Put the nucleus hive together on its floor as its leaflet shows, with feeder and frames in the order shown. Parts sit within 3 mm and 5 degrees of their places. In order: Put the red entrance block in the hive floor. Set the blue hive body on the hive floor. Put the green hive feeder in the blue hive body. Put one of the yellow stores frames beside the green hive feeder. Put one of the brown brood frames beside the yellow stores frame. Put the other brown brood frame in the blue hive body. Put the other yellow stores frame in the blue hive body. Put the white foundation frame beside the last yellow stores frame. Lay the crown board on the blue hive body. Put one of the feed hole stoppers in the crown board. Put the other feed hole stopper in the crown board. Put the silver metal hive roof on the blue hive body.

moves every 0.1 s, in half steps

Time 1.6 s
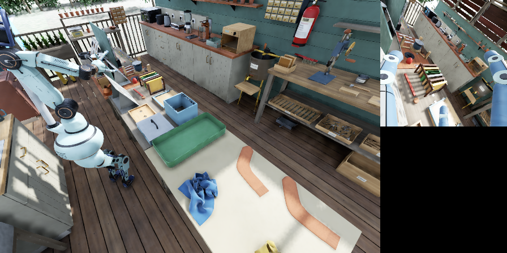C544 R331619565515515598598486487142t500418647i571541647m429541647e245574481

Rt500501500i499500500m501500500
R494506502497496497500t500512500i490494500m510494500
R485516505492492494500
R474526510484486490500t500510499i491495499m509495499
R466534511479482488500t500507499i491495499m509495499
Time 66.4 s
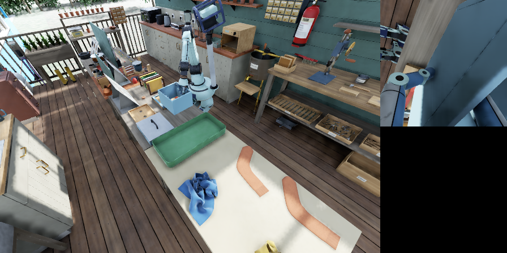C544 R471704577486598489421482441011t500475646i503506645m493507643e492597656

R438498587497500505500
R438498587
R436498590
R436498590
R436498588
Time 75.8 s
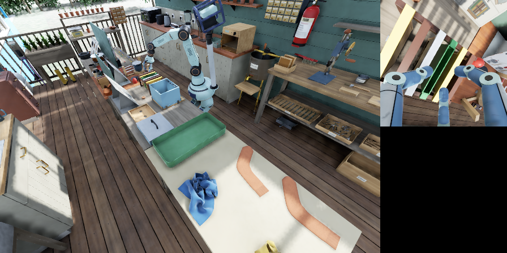C544 R376685675463593500441477578043t500471646i525515646m474515647e482599661

R489500518
R496500506
hold
hold
R499510503499500492500
R498520507499502484500
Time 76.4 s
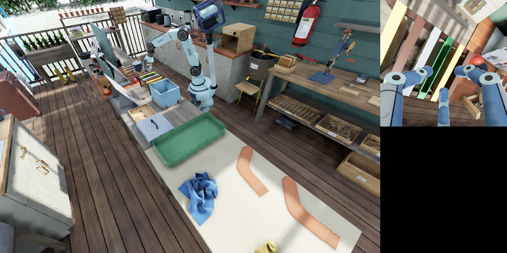C544 R375686676464593501443478579043t500470646i525515646m474515647e479600662

R493530511499502477500
R493536511498500473500
R492540513498500469500
R492540513498500469500
R493538511498500473500
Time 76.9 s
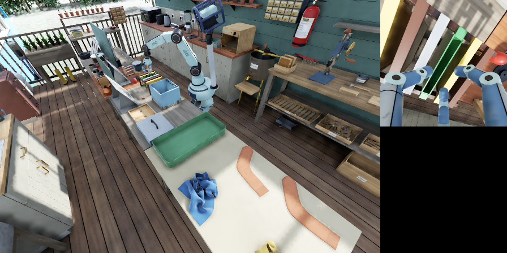C544 R374696680489599500440494580043t500471646i525515646m474515647e463606665

R494536508497500478500
R498532507500500485500
R499530504500500494500
R500528500
R500526500
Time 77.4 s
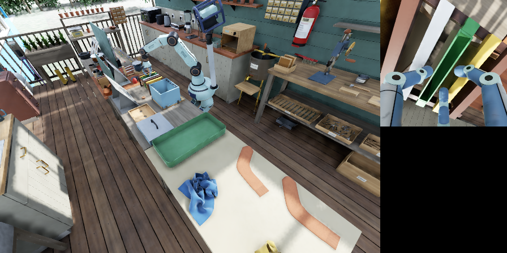C544 R374704681501600498440502580043t500470646i525515646m474515647e454611667

R500516500
R498506501500500500500
hold
hold
Rt500505500i496498500m505498500
hold
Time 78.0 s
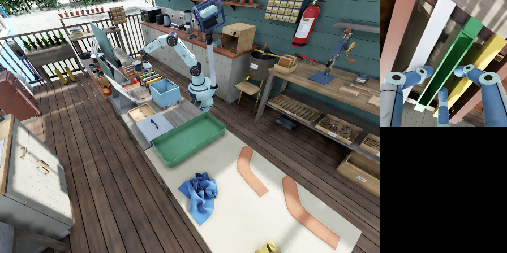C544 R373706681501600499440502580041t500472646i525514646m475514647e454612667

Rt500505500i496498500m505498500
Rt500499500i496498500m505498500
Ri496498500m505497500
Ri501500500m505497500
Ri501501500m505496500
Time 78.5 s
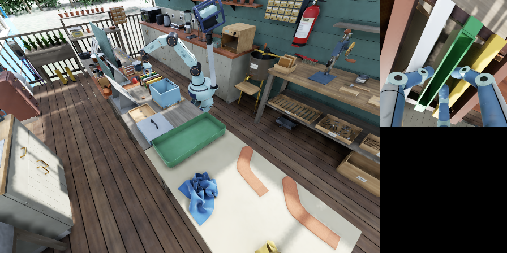C544 R373706681501600498440502580032t500473647i520512647m482511647e454612667

Rm505496499
Rm506496499
Rm506496499
Rm506496499
Rm506495499
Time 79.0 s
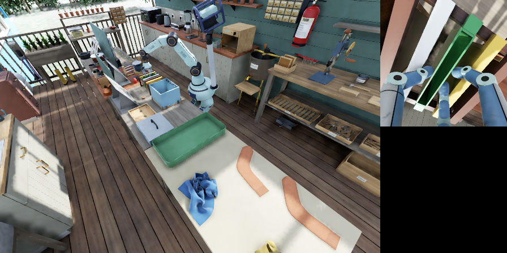C544 R373706681501600498440502580030t500472647i521513647m487509648e454612667

Rm506495499
Rm506495499
Rm507494499
Ri499499499m504496497
Rt500508498i493495497m509493494
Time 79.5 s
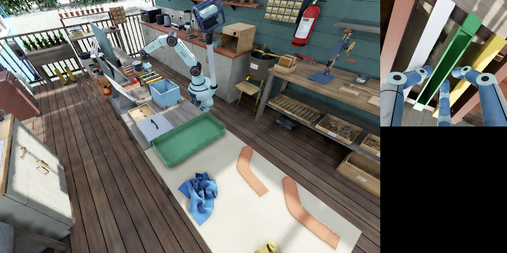C544 R373706681501600498440502580027t500470647i521512646m492507649e454612667

Rt500513495i487492494m514490489
Rt500516494i485491493m517488488
hold
Rt500515494i494496497m510485491
Ri493496496m508485492
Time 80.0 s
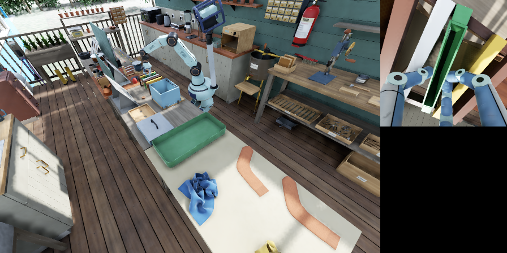C544 R373707681501600498440502580016t500473646i511507642m499508645e454612667

hold
R500496500
R501480502499508498500
R501460502497516497500
R499436504494524496500t500514495m507484492
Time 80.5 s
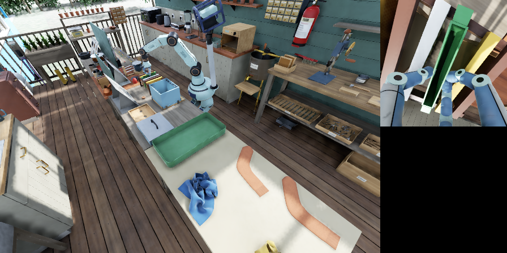C544 R373702681502600497445503583016t500473646i511507642m499508645e454611667

R499416504494526496500
R499402504495516497500
R501396502497506499500
R500392500499502498500
R503394497t500515494i494496497m506483492
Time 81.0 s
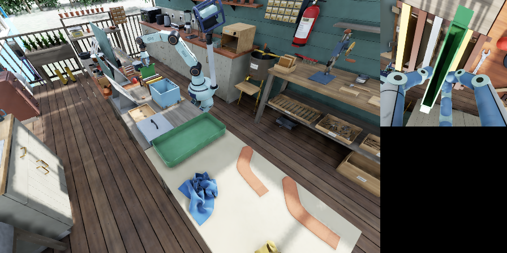C544 R373676682503600494456507590016t500472647i510506642m498508645e457609668

R512400486
R523408467
R541440443
R555470424
R563488415
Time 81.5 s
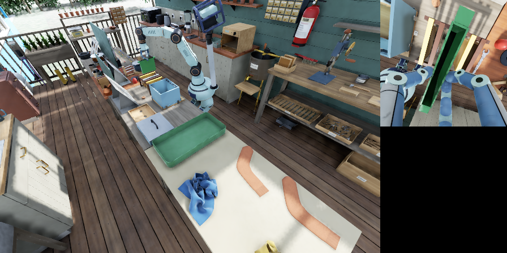C544 R381657670503600495456506590015t500472647i510506642m498507645e466605664

R563496415
R562500413m505483493
R562498413
R562498413497500499500
R563498415
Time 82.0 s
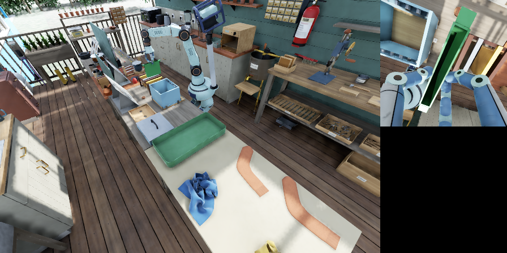C544 R398656646503600495456506590015t500472647i510506642m497507646e483599659

R563498415
R562498413
R562498413
R562498413i496495497
R563498415
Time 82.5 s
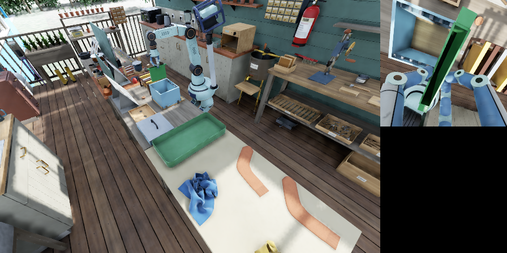C544 R415656622503600495456506590015t500472647i509506642m497507646e494597660

R561498413
R561498413497500497500
R561500413
R558504418
R550508427
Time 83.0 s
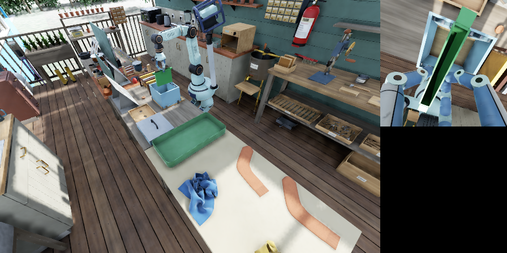C544 R430656601503600495456506590015t500472647i510506642m497507646e494596661

R533520452
R515530476
R504522492
R499508498
Ri497494497m505483493
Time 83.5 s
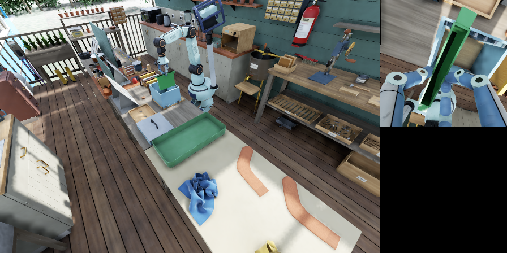C544 R436661592503600494456507590015t500472647i510506642m497507646e493597660

hold
R500500500500498500500
R499506504500492500500
R498516507500488500500
R497542505500490500500
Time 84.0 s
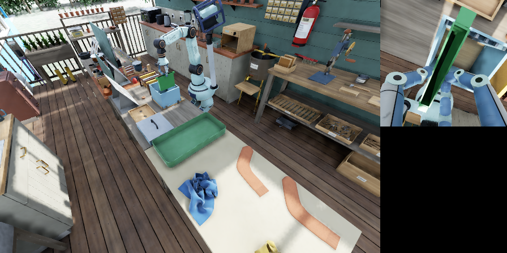C544 R436663593504600494452507587015t500471647i510505642m497506646e493597660

R498566501
R498576501
R498578501
R500578500
R500572500m504484494
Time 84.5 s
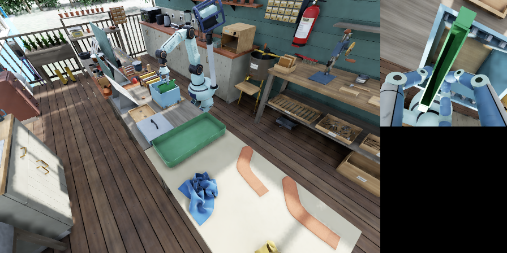C544 R435685593504600494450507586015t500471647i510505642m497506646e491597658

R500562500
R500544500
R500524500
hold
hold
hold
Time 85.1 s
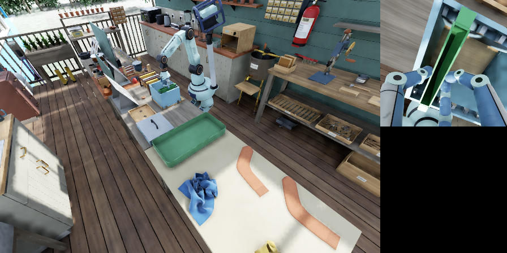C544 R435694593504600494450507586015t500471647i510505642m497506646e489598656

R499502496497500503500i497493497
R496506493497502505500
R496510495
R499512498498500501500
R503508501498500501500
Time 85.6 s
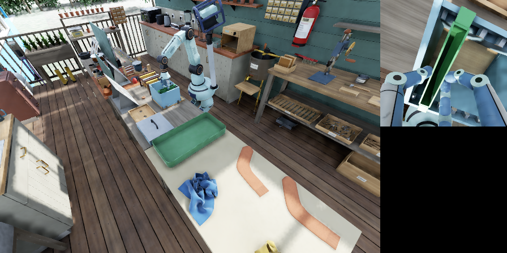C544 R435696592502600493450507587015t500471647i510505642m497506646e489598655

R503502503
R506500504
R506500504502500499500
R503502501501500497500
R500506500501500497500
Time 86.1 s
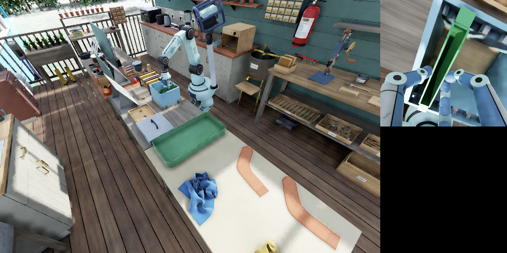C544 R436696593502600493451507587015t500471647i510505642m497506646e489598656

R497506499501500497500
R497506497501500497500
Rt500517494m504485494
hold
Ri498492497
hold
R497500499t500513496i498495498m505493496
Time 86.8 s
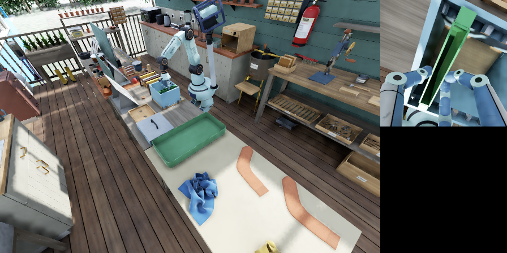C544 R436698592504600494451507587015t500471647i510505642m496506646e488599654

Rt500504499i500498499m501496499
Rt500499500i501501500m499500500
Rt500497500i503502500m497501500
Rt500496499i505503500m495502499
Rt500491499i513507503m478510499
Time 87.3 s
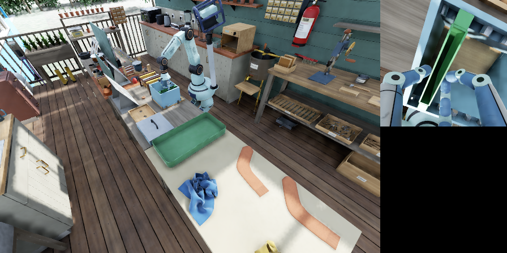C544 R435698592504600494451507587022t500467647i512507642m494508646e488599654

Ri513507504m477510500
Rt500499500i511506504m484507501
Rt500506500i506504502m493502501
Rt500507500
Rt500505500
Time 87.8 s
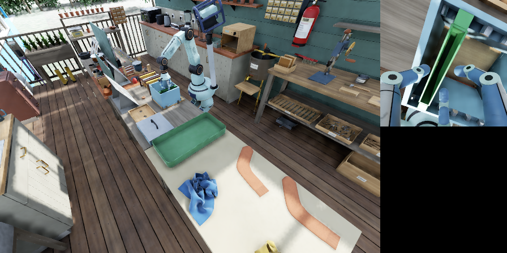C544 R435698592504600494451507587047t500466647i526515647m473516647e488599654

Ri501501500
hold
hold
R499498498494496496500
R499494496487490492500t500501500
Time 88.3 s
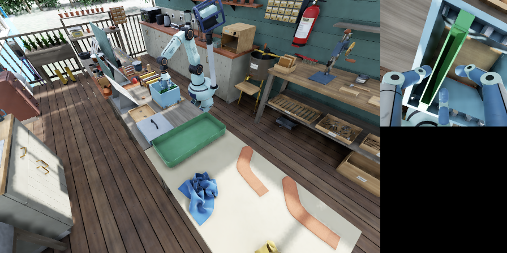C544 R435698592505600492450509586047t500468647i527516647m473516647e488599654

R497494497482488489500
R499494496480488490500
R500494494485490492500
R502496493492494494500
R507500489
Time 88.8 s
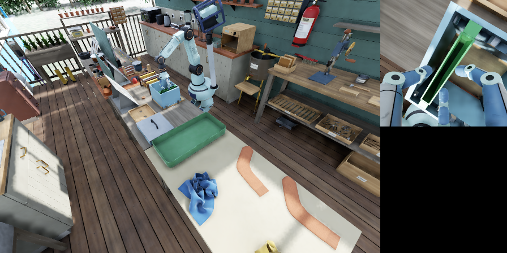C544 R436696590515597479443525578046t500469647i527516647m473516647e487599655

R509500489
R511500488
R509498489
R503486495
R499474503
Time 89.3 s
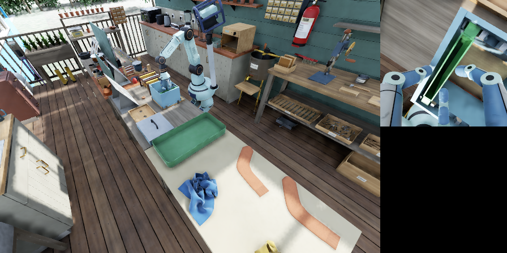C544 R438695587515597479443525578046t500469647i527516647m473516647e488599655

R497480505
hold
hold
hold
R499480503
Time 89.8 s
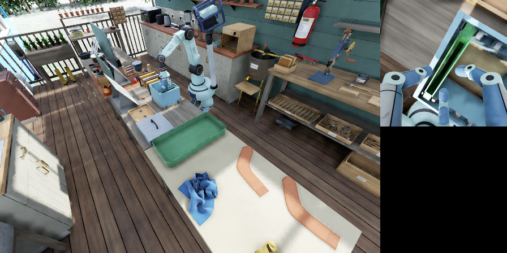C544 R437692588515597479443526578046t500469647i527516647m473516647e488598656

R494462508t500501500i500499500m501499500
R483466524502500506500t500504499i495497499m506496498
R469478541503500510500t500503500i497498500m503498500
R458486560506500513500t500505499i494497498m506496498
R448490573507500517500t500499500i500500501m499500500
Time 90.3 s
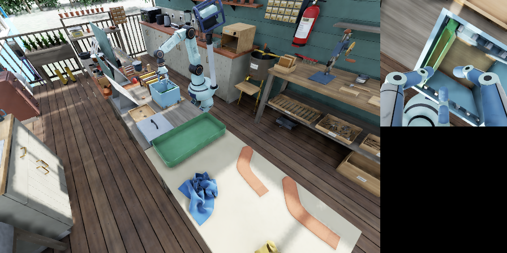C544 R431685597509598481442520579038t500473646i523513646m477513646e492597659

R441492580508502518500t500499500m499501500
R441492580511502520500i502501501
R440494582511502520500
R442494582511502520500
R443496583509502520500
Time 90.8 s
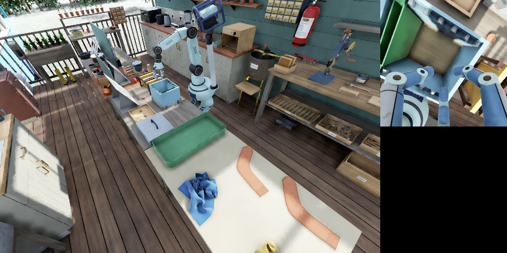C544 R415683619492599489441505581040t500472646i524514647m476514646e496596662

R443498585509502520500
R446502587507502521500
R446506589505502523500
R452510585505502522500
R458510579504502520500
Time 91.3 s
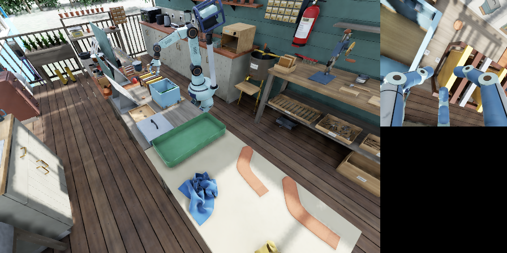C544 R400683643474596493443491581040t500472646i524514647m476514646e499596661

R468510563503502516500
R477508547502502512500
R487506525
R496502508
hold
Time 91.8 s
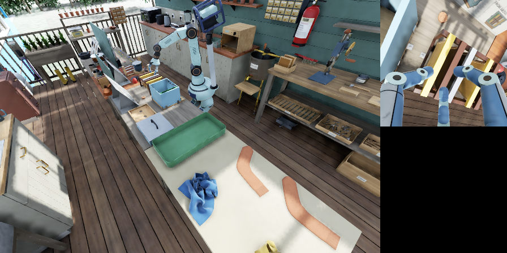C544 R395685653466594494444485582040t500472646i524514647m476514646e499596660

hold
R496512501501500491500
R490526503503498482500
R487540504504498473500
R487546506504498467500
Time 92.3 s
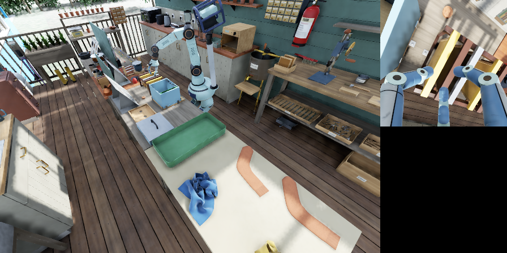C544 R394690654478597496442490581040t500472646i524514647m476514646e490597660

R487548506504498467500
R487546506504498472500
R492540502502498480500
R496538501503500489500
R498534501501500496500
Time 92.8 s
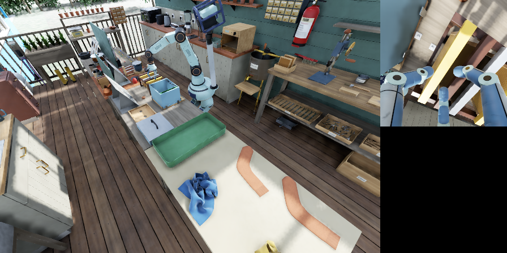C544 R392701655499600498440501580040t500472646i524514647m476514646e472603659

R498528501499500498500
R500518500
hold
Rm500500501
Rt500504501i495497500m503498501
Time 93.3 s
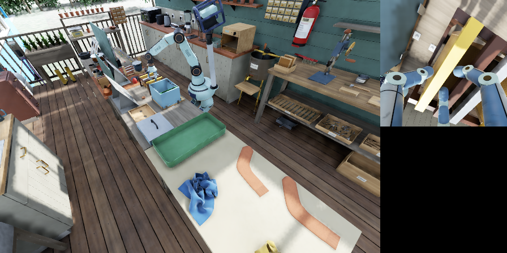C544 R392706655501600498440502580040t500472646i524514647m476514647e470604659

Rt500504500
Rt500505500m505497500
Rt500505500i495497500m505497500
Rt500502500i495497500m505497500
Rt500499500i495497500m505497500
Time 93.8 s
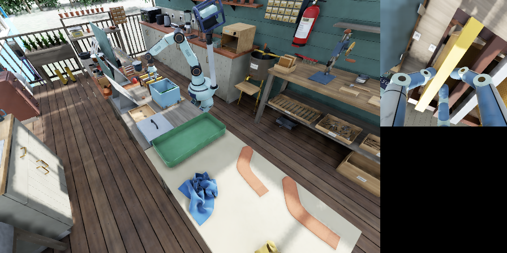C544 R392706655501600498440502580027t500477647i518510647m482511647e470604659

Ri500500499m506497499
Rm506496499
Rm505496499
Ri501500500m505496499
R500500500m505496499
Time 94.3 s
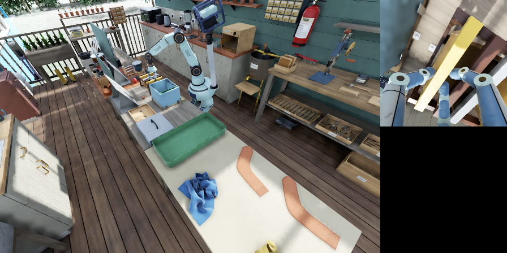C544 R392706655501600498440502580024t500475647i517510646m488509647e470604659

Rt500502499m502498499
Rt500507497i494496497m506494495
Rt500512495i488493494m512491492
Rt500515494i485491492m515489490
Ri490493495m512489492
Rt500515494i496493497m507489494
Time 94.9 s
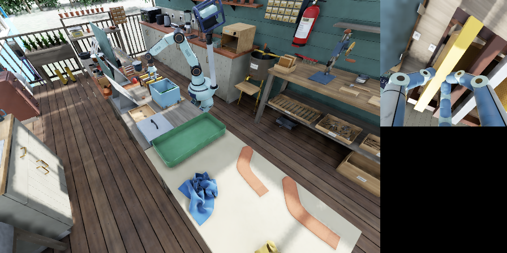C544 R392706655501600498440502580013t500477646i509508643m495507644e470604659

Rt500514495i493494496m509490493
hold
R500496500
R499478503499500498500
R497452503497500497500
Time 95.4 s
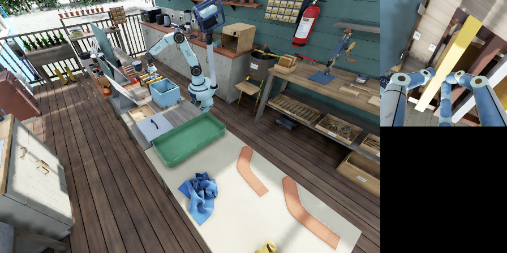C544 R392704656502600498440503580013t500477647i508508643m496508644e470603659

R497428503495500497500
R499408504495500497500
R499398503497500497500
R500396500
R500394500
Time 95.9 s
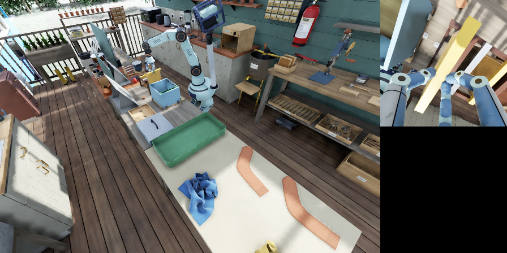C544 R391681656504600495441506580013t500477647i508508643m496508644e476601660

R503394497
R512402484
R525414467
R541442443
R553472424
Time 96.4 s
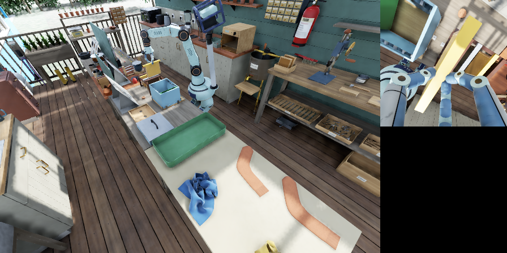C544 R396657649504600495441506581013t500477647i508508643m496508644e482599659

R559488416
R559494416497500499500
R559498414
R559498416
R561498415
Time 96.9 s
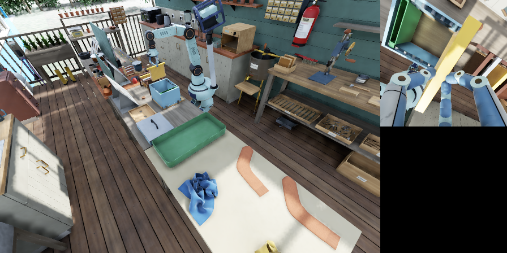C544 R410656628503600495441506580013t500477647i508508643m496508644e492597660

R559496414
R559498414
R559498414
R557502421
R548510432497502497500
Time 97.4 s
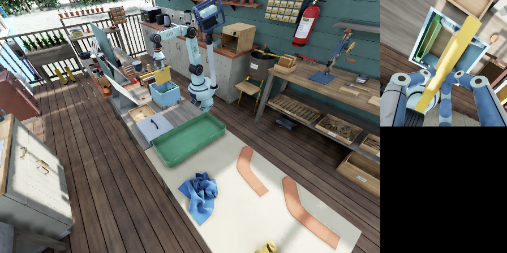C544 R426655604503600496441505580013t500477647i508508643m496508644e494597661

R530522455
R514530477
R504522492
hold
hold
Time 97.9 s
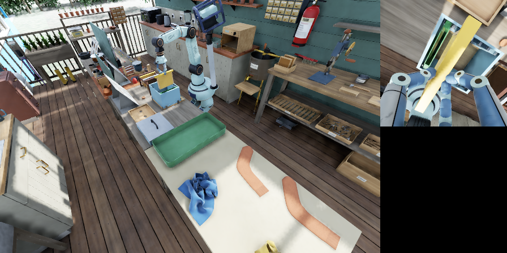C544 R432661596504600495442507581013t500477647i508508643m496508644e493597660

hold
R500514500499502503500
R502532499497504503500
R503550501
R501564502m508489493
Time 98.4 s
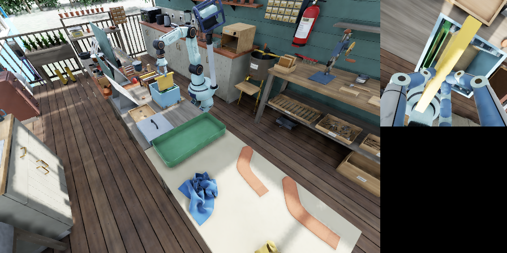C544 R432667596502600493443507582013t500477647i508508643m496508644e494597661

R498572501
R497574499
R500572500
R500566500
R500556500
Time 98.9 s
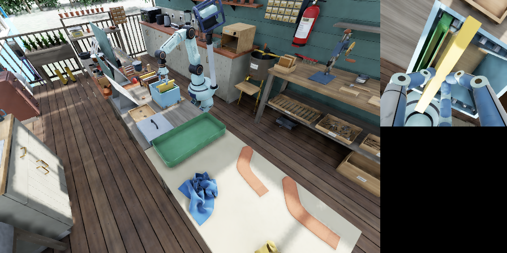C544 R432687596503600493443507582013t500477647i508508643m496508644e491597658

R500542500
R501520502
hold
hold
hold
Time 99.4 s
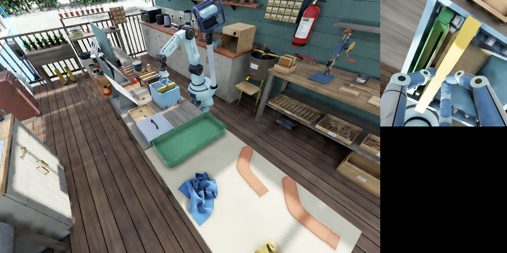C544 R432693596503600493443507582013t500477647i508508643m496508644e489598657

R499504498497502505500
R499508498494502508500
R500510500
R500510500499500503500
R500506500
